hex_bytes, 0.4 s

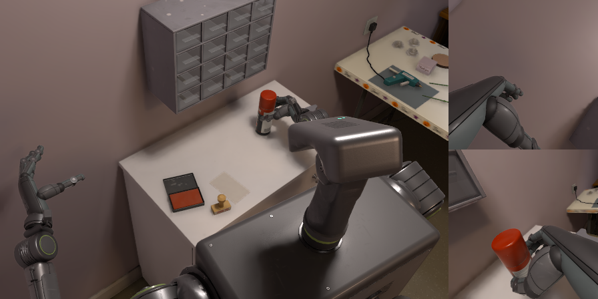R 218 1109 1252, -76 59 27, 33 0 94, 56, tips 18 19 148, 25 92 149, 5 93 149, -15 87 144, -33 89 130. L -403 926 798, 41 9 91, 85 31 -42, 114, tips 18 12 147, 25 -123 149, 5 -124 149, -15 -124 145, -33 -122 123. Camera 1209, 4 73 69, 100 -5 0

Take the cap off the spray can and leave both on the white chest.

94C57C7B38B981076BA478008008008008008008008008008008008008008008008CC97598566375B85024D8037998027FF8638008018667FF80186980080685D82D
